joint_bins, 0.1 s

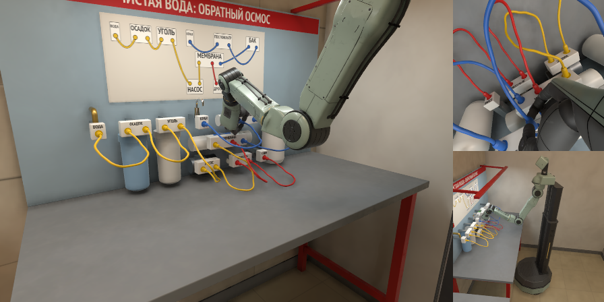R joints 13 21 97 -27 -83 -107, 648 -295 239, 23 -94 -24, 38 31 -87, 0, tips 22 42 127, 24 69 130, 8 54 76, -14 51 67. Torso joints 733. Base. Camera -41 609 396, 64 -73 -24, -76 -65 -1

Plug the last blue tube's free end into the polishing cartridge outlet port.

128 129 127 128 128 128 0 128 128 128 128 128 128 128 128 128 128 128 128 128 128 128 128
